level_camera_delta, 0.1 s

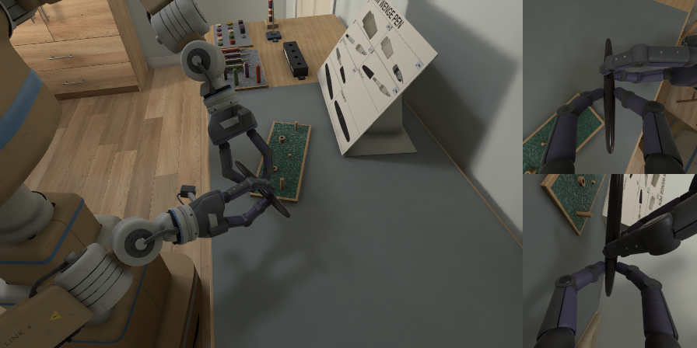R -11 449 369, 82 24 52, 18 -97 17, 11, tips 0 -13 145, 0 14 146. L -30 443 401, 35 80 -49, -81 0 -58, 12, tips 0 14 146, 0 -15 146. Base. Camera 560, -3 72 69, 100 5 0

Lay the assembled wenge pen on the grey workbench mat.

R500501500499500499490t500499500i500501500 L500499501500499500488t500488495i500519492 B500500500
